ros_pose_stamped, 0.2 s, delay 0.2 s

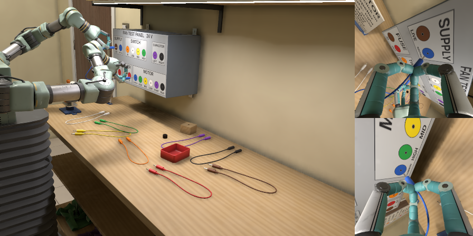R 663 70 222, 77 13 -63, -64 16 -75, 1, tips 0 -6 131, 9 4 134, -9 4 134. L 662 243 362, 76 -12 -64, 65 16 74, 1, tips 0 6 129, 9 -4 133, -9 -4 132. Base. Camera -97 -1324 533, 60 74 -31, 79 -62 5
right_pose: {position: {x: 0.6629, y: 0.0701, z: 0.2222}, orientation: {x: -0.606, y: 0.669, z: -0.231, w: 0.364}}
right_gripper: {position: 0.0011}
right_thumb: {thumb_x: 0.0000, thumb_y: -0.0057, thumb_z: 0.1308}
right_index: {index_x: 0.0089, index_y: 0.0042, index_z: 0.1336}
right_middle: {middle_x: -0.0091, middle_y: 0.0043, middle_z: 0.1336}
left_pose: {position: {x: 0.6622, y: 0.2426, z: 0.3620}, orientation: {x: 0.605, y: 0.674, z: 0.230, w: 0.357}}
left_gripper: {position: 0.0011}
left_thumb: {thumb_x: 0.0000, thumb_y: 0.0059, thumb_z: 0.1294}
left_index: {index_x: 0.0090, index_y: -0.0037, index_z: 0.1327}
left_middle: {middle_x: -0.0091, middle_y: -0.0041, middle_z: 0.1324}
base: {forward: 0.0000, left: 0.0000, turn_left: 0.000}

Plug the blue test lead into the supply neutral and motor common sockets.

right_pose: {position: {x: 0.6749, y: 0.0715, z: 0.2220}, orientation: {x: -0.607, y: 0.667, z: -0.231, w: 0.366}}
right_gripper: {position: 0.0000}
right_thumb: {thumb_x: 0.0000, thumb_y: -0.0002, thumb_z: 0.1275}
right_index: {index_x: -0.0021, index_y: -0.0018, index_z: 0.1244}
right_middle: {middle_x: 0.0019, middle_y: -0.0017, middle_z: 0.1244}
left_pose: {position: {x: 0.6755, y: 0.2383, z: 0.3613}, orientation: {x: 0.605, y: 0.674, z: 0.230, w: 0.357}}
left_gripper: {position: 0.0000}
left_thumb: {thumb_x: 0.0000, thumb_y: 0.0008, thumb_z: 0.1266}
left_index: {index_x: -0.0051, index_y: 0.0031, index_z: 0.1215}
left_middle: {middle_x: 0.0038, middle_y: 0.0019, middle_z: 0.1222}
base: {forward: 0.0000, left: 0.0001, turn_left: 0.000}
